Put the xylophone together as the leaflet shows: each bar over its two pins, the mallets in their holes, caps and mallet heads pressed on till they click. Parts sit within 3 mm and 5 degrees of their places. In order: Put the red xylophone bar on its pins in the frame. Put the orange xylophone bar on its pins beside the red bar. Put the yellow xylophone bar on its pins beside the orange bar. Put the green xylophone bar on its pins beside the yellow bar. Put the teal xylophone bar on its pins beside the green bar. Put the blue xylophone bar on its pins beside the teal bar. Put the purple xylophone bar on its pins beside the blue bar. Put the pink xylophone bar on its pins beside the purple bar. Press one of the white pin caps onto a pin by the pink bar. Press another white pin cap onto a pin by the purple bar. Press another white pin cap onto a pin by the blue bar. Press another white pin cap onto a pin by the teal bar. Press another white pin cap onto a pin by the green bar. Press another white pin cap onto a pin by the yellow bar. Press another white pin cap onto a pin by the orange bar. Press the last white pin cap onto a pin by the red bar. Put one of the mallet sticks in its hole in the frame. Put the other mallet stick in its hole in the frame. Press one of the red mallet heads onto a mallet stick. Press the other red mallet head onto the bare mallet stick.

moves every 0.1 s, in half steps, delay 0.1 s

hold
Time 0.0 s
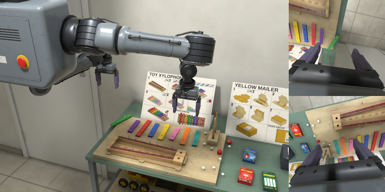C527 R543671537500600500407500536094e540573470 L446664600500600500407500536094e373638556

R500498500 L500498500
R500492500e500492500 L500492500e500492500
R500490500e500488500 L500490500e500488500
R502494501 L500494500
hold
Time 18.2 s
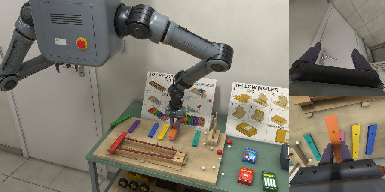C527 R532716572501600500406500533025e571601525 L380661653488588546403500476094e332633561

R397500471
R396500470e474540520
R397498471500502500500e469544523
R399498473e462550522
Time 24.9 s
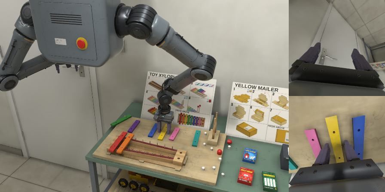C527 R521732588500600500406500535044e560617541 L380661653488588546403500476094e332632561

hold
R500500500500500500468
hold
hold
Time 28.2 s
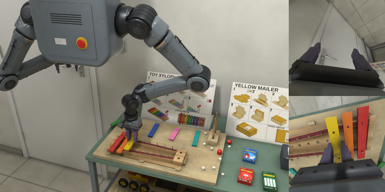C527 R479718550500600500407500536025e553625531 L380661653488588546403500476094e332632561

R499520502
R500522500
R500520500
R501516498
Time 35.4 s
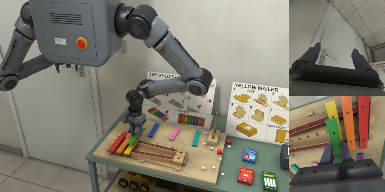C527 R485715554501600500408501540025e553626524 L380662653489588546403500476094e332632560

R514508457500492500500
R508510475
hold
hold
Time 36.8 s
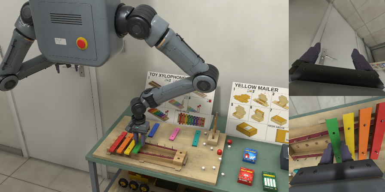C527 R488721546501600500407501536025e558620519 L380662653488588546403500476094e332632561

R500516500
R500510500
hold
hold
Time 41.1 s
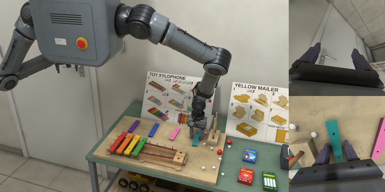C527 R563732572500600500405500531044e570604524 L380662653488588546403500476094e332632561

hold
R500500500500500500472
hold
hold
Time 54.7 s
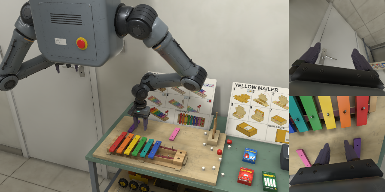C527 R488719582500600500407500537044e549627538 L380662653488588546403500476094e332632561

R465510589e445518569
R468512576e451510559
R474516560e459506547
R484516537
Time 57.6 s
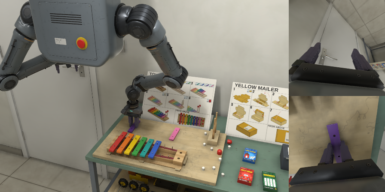C527 R478731604500600500407500538025e532633557 L380662653488588546403500476094e332632561

R513432479e529488488
R527442451e542488467
R538462427
R545482412498498499500
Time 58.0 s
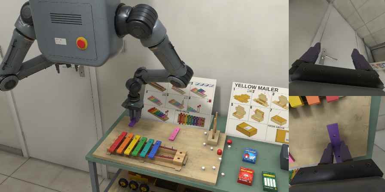C527 R481718599500600501407500538025e538631553 L380661654488588546403500476094e332632560

R548494409
R546500410
R546500410
R548498409
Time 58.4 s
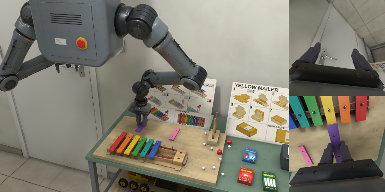C527 R492716579500600500407500537025e551626537 L380661653489588546403500476094e332633561

R548498409
R548498409
R546498410502498501500e545432433
R545498412
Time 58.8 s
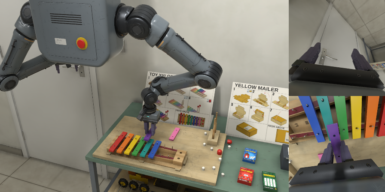C527 R503715559501600500407501537025e562615519 L380662653489588546403500476094e332633560

R545498415
R540502424
R531504440
R520508462
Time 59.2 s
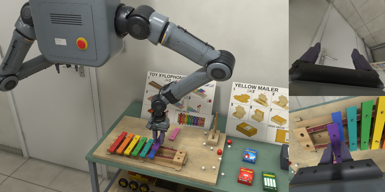C527 R513715541500600500407500536025e569601507 L380662653489588546403500476094e332633561

R513510479
hold
hold
R500500500
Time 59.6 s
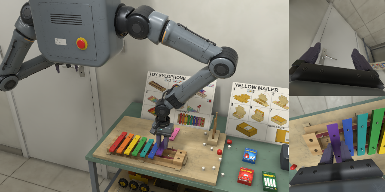C527 R516717535500600501407500536025e570597504 L380662653488588546403500476094e332633561

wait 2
R499502502
R499504502
R499510502
R500516500
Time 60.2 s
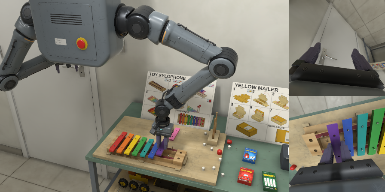C527 R516717535500600500407500536025e570598504 L380662653488588546403500476094e332633561

R500522500
R500524500
R500520500
R500516500
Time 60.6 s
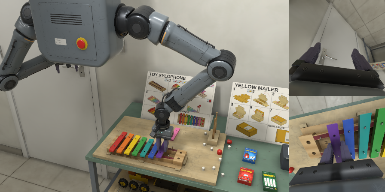C527 R516722535500600500407500536025e569601505 L380662653488588546403500476094e332633561

hold
R500502500
hold
R498502499500498500500
hold
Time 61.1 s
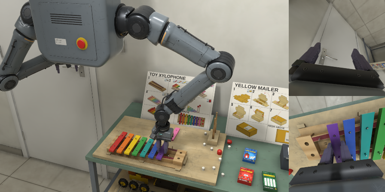C527 R516724535500600500407500536025e568602505 L380662653488588546403500476094e332633561

hold
R501502498500500500510
R501502498500500500506
hold
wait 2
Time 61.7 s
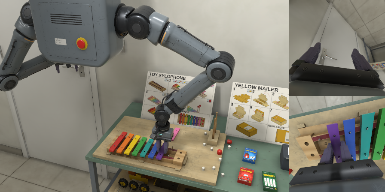C527 R516724535500600500406500535025e568602505 L380662653488588546403500476094e332633561

hold
R499498502
R499486502
R502472504500500500513
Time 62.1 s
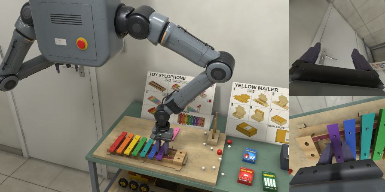C527 R516724535500600500406500535031e568602505 L380662653488588546403500476094e332633561

R513464527
R524464555500502500500
R535482578500504500500
R539502590498504499500e500520545
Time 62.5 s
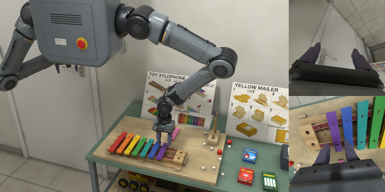C527 R519716543500600501407500536044e570599506 L380661653488588546403500476094e332633561

R539512595498504499500e496528553
R540514597500504500500e494528553
R542514592
R540514591500502500500
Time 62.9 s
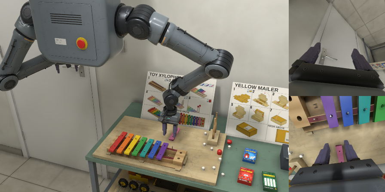C527 R528719564500600500408500539044e569604516 L380662653488588546403500476094e332632561

R534516580500504500500
R527518563
R517518539
R508516521
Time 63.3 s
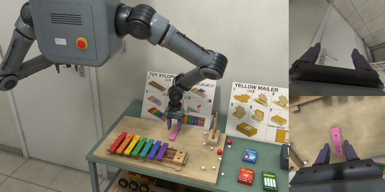C527 R535723580500600500409500541044e567609526 L380661653488588546403500476094e332632561

R503510508
hold
hold
hold
R500516500
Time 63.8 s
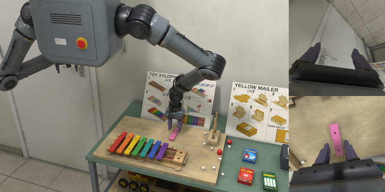C527 R535724582500600500409500541044e565611528 L380662653488588546403500476094e332632561

R500532500
R497536500
R499530502
R500516500
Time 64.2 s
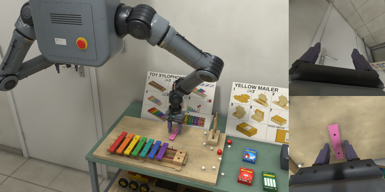C527 R535730582500600500409500541044e563614529 L380662653488588546403500476094e332632561

hold
R501500498
R500500500500500500460
R500500500500500500460
R500500500500500500460
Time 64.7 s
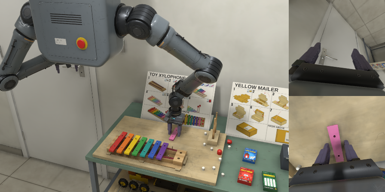C527 R535732582500600500409500541044e563615530 L380662653488588546403500476094e332632561

hold
R500500500500500500460
hold
hold
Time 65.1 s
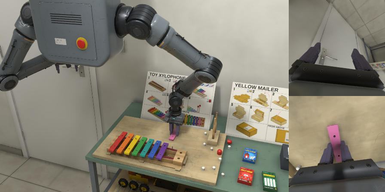C527 R535732582500600500409500541025e563615530 L380662653488588546403500476094e332632561

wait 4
R500484500
R500466497
R499442483e524464484
R493428465
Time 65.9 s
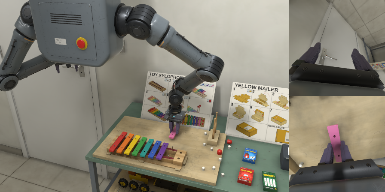C527 R535727582500600500409500541025e564613529 L380661653488588546403500476094e332632561

R487442436500498500500
R479470405499496502500
R476488391
R476494391500496500500
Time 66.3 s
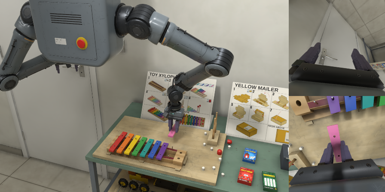C527 R532716565500600500408500539025e570603519 L380662653488588546403500476094e332632560

R477496392
R476498394500498500500
R479500405500496500500
R483502422
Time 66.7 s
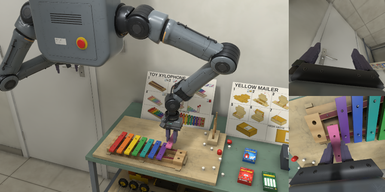C527 R527715542500600500407500537025e572594506 L380662653489588546403500476094e332632560

R489506448
R494510471
R498508487
hold
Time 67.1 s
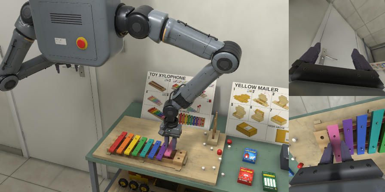C527 R525717532501600500407500536025e572591501 L380662653488588546403500476094e332632561

hold
hold
R499502502
R499504504
R500510503500498500500
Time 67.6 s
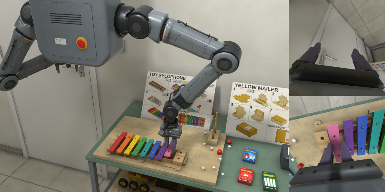C527 R525717531500600500407500536025e572591501 L380662653488588546403500476094e332632561

R500516500
R498520499
R500522500
R500520500
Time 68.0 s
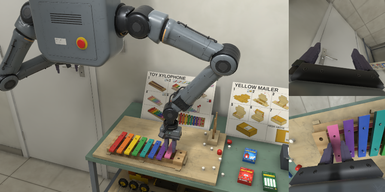C527 R525720532500600500406500535025e571594502 L380662653488588546403500476094e332632561

R500518500
hold
R500502500
Re503500508
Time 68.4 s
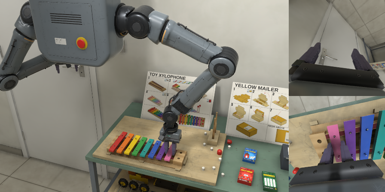C527 R525724532500600500406500535025e570597502 L380662653488588546403500476094e332632561

hold
hold
R500500500500500500510
R500500500500500500506
hold
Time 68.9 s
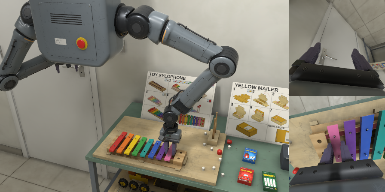C527 R525724532500600500406500535025e570597503 L380661653488588546403500476094e332632561

hold
R500498500
R500488500
R510476495
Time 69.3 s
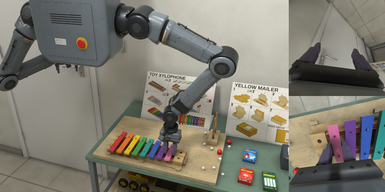C527 R525724532500600500406500535031e570596503 L380662653488588546403500476094e332632561

R537476479
R564484463
R583494451
R589502447
